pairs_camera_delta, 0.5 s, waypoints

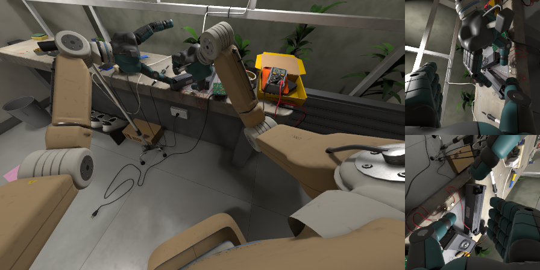R -61 -278 626, -38 -5 92, -46 -86 -24, 78, tips 0 -54 180, 43 50 184, 14 50 184, -14 50 184, -43 50 184. L -150 -312 528, 79 -28 54, -3 87 50, 156, tips 0 96 181, 43 -93 184, 14 -93 184, -14 -93 184, -43 -93 184. Camera 390, 0 -63 -78

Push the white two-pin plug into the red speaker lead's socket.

R: position x=-2 y=+5 z=+0 rotation rx=-0.4 ry=-5.9 rz=-8.3 grip=-8 thumb thumb_x=+0 thumb_y=+6 thumb_z=+0 index index_x=+0 index_y=-3 index_z=+0 middle middle_x=+0 middle_y=-3 middle_z=+0 ring ring_x=+0 ring_y=-3 ring_z=+0 little little_x=+0 little_y=-3 little_z=+0 | L: position x=+33 y=-13 z=+35 rotation rx=+2.3 ry=+0.6 rz=-1.6 thumb thumb_x=+0 thumb_y=+1 thumb_z=+0 index index_x=+0 index_y=-1 index_z=+0 middle middle_x=+0 middle_y=-1 middle_z=+0 ring ring_x=+0 ring_y=-1 ring_z=+0 little little_x=+0 little_y=-1 little_z=+0
